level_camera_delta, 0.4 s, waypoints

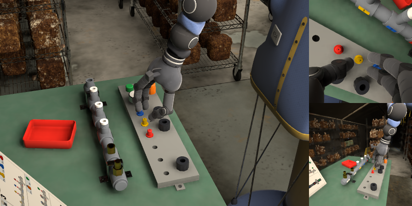R -12 805 1101, -37 93 -1, -62 -24 75, 25, tips 0 -24 176, 15 23 178, -15 23 178. Camera 862, 0 58 82, 100 -1 0

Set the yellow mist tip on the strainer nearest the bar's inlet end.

R489530498499499500500t500500500i500499500m500500500
